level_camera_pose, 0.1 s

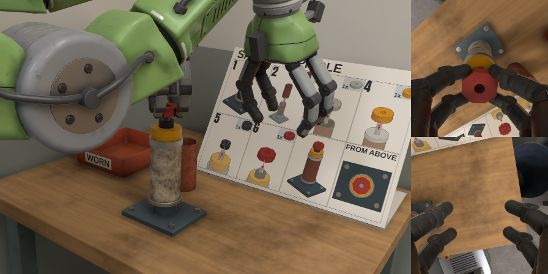R 123 172 614, 22 95 22, 71 0 -70, 60, tips 18 -38 147, 18 38 147, -18 38 147, -18 -38 147. L -55 205 738, 0 100 -1, -30 0 95, 17, tips 19 17 145, 18 -17 145, -18 -17 145, -18 18 145. Camera 1268, 2 32 95, 100 -5 0
R531543403522595522571500430060t500500500i500500500m500500500r500500500 L486551435500600499470500595017t500500500i500500500m500500500r500500500

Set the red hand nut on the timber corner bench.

L486551435500600499430500571002t499482491i500528486m500530485r500470485
